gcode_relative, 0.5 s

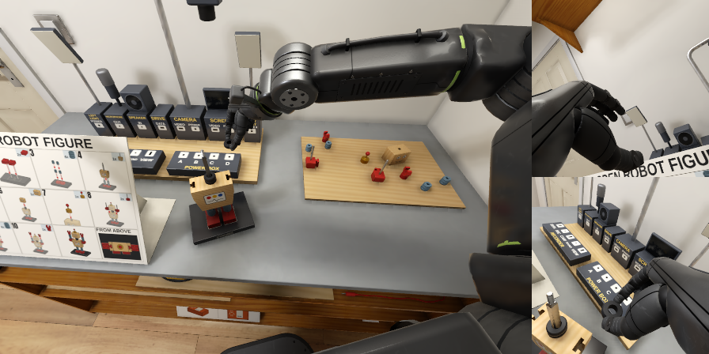R 505 -21 1062, -9 41 -91, 98 22 0, 11, tips 13 21 105, 13 53 106, 6 37 56, -9 34 50, -18 34 45. L 460 362 1183, 78 -19 -59, -62 -13 -77, 50, tips 13 -8 104, 17 -71 106, 3 -70 105, -11 -71 102, -23 -72 92. Base. Head -12 48. Camera 130 -16 1352, 65 -14 -74, -21 -98 0

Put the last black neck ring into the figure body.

T1 G91 G1 X-23.8 Y24.8 Z25.2 A0.3 B0.2 C4.7 S0.0
T2 G91 G1 X-0.1 Y0.4 Z-0.1
